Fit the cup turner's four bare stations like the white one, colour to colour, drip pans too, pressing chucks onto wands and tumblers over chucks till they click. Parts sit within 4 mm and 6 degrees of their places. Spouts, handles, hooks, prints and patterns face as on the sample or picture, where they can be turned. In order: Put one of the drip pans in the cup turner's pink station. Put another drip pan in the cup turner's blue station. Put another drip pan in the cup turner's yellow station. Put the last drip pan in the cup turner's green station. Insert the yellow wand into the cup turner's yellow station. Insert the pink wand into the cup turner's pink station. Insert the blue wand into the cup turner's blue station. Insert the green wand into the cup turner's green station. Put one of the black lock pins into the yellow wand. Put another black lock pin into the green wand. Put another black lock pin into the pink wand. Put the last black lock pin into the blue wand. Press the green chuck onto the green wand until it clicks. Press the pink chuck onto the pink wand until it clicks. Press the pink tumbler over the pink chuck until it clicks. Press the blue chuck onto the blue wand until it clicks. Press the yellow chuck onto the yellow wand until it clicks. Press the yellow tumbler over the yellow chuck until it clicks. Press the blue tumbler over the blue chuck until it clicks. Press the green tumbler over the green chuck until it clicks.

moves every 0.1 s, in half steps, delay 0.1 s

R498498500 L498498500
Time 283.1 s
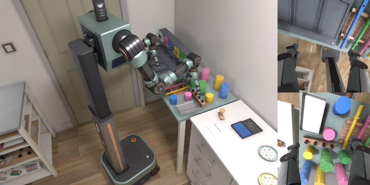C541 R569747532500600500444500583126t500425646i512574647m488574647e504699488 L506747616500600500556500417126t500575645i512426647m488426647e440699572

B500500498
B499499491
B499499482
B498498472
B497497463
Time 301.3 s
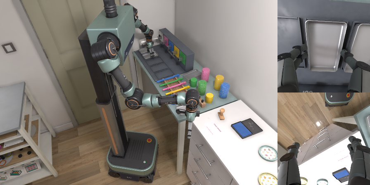C541 R550747443500600500522500597126t500425646i512574647m488574647e474698461 L501776702500600500466500594086t500554645i512451647m488451647e467661656

Lt500502500i500499500m500499500
Lt500503500i500497500m500497500
Lt500503500i500496500m500496500
L496494499t500505500i500493500m500493500
L498478500t500503500
L501462494t500501500
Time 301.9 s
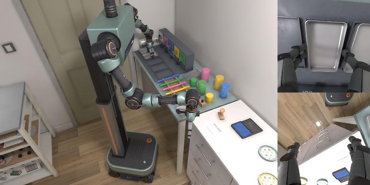C541 R550747443500600500522500597126t500425646i512574647m488574647e474698460 L501776702500600500466500594095t500558645i512446647m488446647e467661657

L522460474497498503500m500498500
L546466451494496507500i500499500
L565476430496494507500
L570486417497494505500
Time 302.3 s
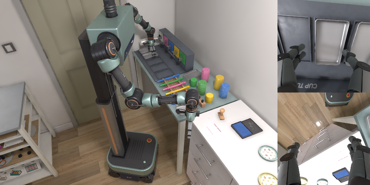C541 R550747443500600500522500597126t500425646i512574647m488574647e474698460 L506769697498600499465500594100t500559645i512443647m488442647e469651661

L569492411497494503500
L565494410
L561492407500496500500
L558490406500494498500
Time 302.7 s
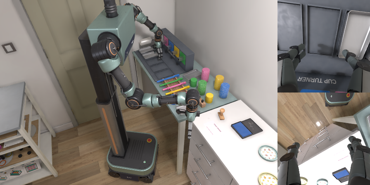C541 R551747443500600500522500597126t500425646i512574647m488574647e474698460 L521767679494600497461500592100t500559645i512442647m488442647e473651661

L556488404500494498500
L555486401500494498500
L555484401500494498500
L553484401500494498500
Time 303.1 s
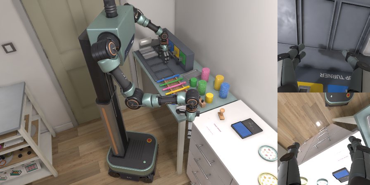C541 R550747443500600500522500597126t500425646i512574647m488574647e473698460 L533765660495600498458500591100t500559645i512442647m488442647e473657658

L553482401501494496500
L555482401501494496500
L554482405501494496500
L558484406501494496500
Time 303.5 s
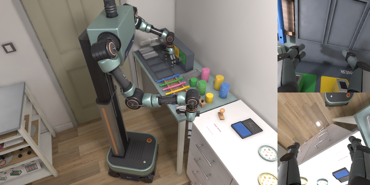C541 R550747443500600500522500597126t500425646i512574647m488574647e473698461 L545762640497600498454500589100t500559645i512442647m488442647e474671651

L561486407503494497500
L565488408502494498500
L569488411502496498500
L573490418502496498500
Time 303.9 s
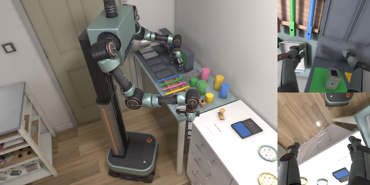C541 R550747443500600500522500597126t500425646i512574647m488574647e473699461 L558760621499600500450500587100t500559645i512442647m488442647e481687634

L581494428
L587500441
L588516462500504498500
L580534483500506498500
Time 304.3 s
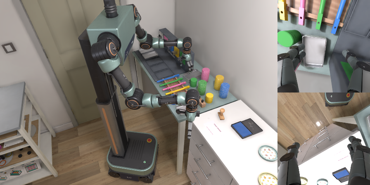C541 R550747443500600500522500597126t500425646i512574647m488574647e473699461 L576759605500600500448499586100t500559645i512442647m488442647e497694614

L556540498498508500500
L527534508498506500500
L506520510500504498500
hold
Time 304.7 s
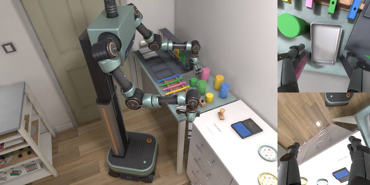C541 R551747443500600500522500597126t500425646i512574647m488574647e473699461 L588766604499600500452500588100t500559645i512442647m488442647e510691605

hold
hold
hold
hold
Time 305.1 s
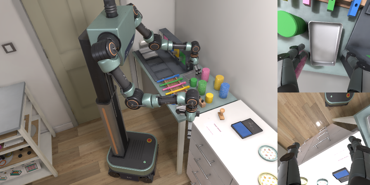C541 R550747443500600500522500597126t500425646i512574647m488574647e473699461 L588767604500600500453500588100t500559645i512442647m488442647e510691605

L500500502
hold
L498498502
hold
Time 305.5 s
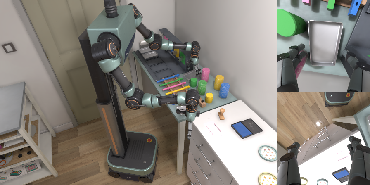C541 R551747443500600500522500597126t500425646i512574647m488574647e473699461 L589768605500600500453500588100t500559645i512442647m488442647e511691605

hold
hold
L497504497
L495510495500502500500
L497516495
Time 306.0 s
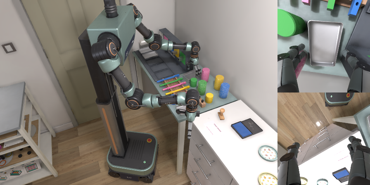C541 R550747443500600500522500597126t500425646i512574647m488574647e473699461 L588769604500600500453500588100t500559645i512442647m488442647e511691605

L498518498
L498516500
L498510500
hold
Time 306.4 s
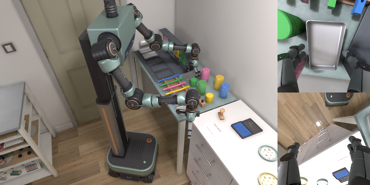C541 R550747443500600500522500597126t500425646i512574647m488574647e473699461 L588773604500600500454500589100t500559645i512442647m488442647e512691603

hold
hold
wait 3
L496496499
hold
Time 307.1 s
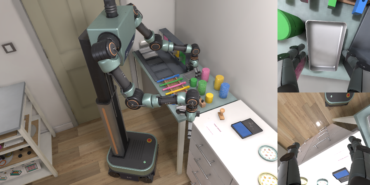C541 R550747443500600500522500597126t500425646i512574647m488574647e473699461 L588773604500600500454500589100t500559645i512442647m488442647e512691603

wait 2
L498500500t500494500i500504500m500504500
hold
Li500504500m500504500
L498498500i500505500m500504500
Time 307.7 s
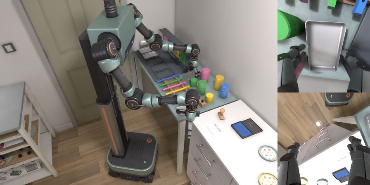C541 R550747443500600500522500597126t500425646i512574647m488574647e473699461 L588773604500600500454500589096t500557646i512444647m488444647e512691603

Lm500504500
Lt500498500i500504500m500504500
Lt500501500i500501500m500501500
L498494500t500495500i500504500m500503500
L498482500t500490500i500508500m500507500
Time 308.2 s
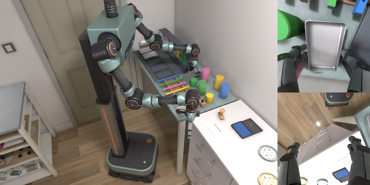C541 R550747443500600500522500597126t500425646i512574647m488574647e473699461 L588773604500600500454500589089t500554645i512449647m488449647e512691603

L494466499t500486500i500510500m500510500
L482450496502498502500
L467440493503498505500t500485500i500512500m500513500
L440442483i500513500
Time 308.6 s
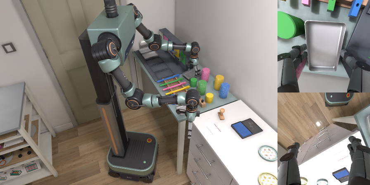C541 R551747443500600500522500597126t500425646i512574647m488574647e473699461 L587767604499600500453499588086t500552645i512450646m488450647e509692605

L415454475499502504500
L400474482497504503500t500486500i500511500m500511500
L392488497495506503500t500488500i500510500m500510500
L398504525495506503500t500489500i500509500m500509500
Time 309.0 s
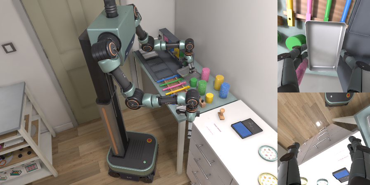C541 R550747443500600500522500597126t500425646i512574647m488574647e473699461 L572758600497600501454498589085t500553645i512450647m488450647e494696611

L410512548498506502500i500508500m500508500
L419518570t500490500
L431518579500504500500i500507500m500507500
L438514587500504500500t500491500
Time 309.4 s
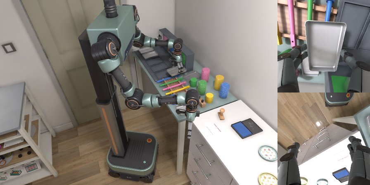C541 R550747443500600500522500597126t500425646i512574647m488574647e473699461 L552760609497600499458499591086t500553645i512450647m488450647e477692627

L441510589500504500500
L443508592498504500500
L442508594498504500500
L442508594500504500500
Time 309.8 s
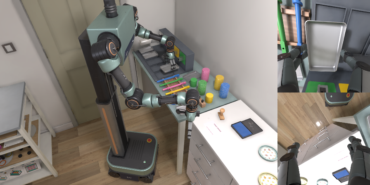C541 R550747443500600500522500597126t500425646i512574647m488574647e473698461 L540763627497600499460500592086t500553645i512450647m488450647e470676646

L443508590
L442510594500504500500
L443510592
L443510590500504500500
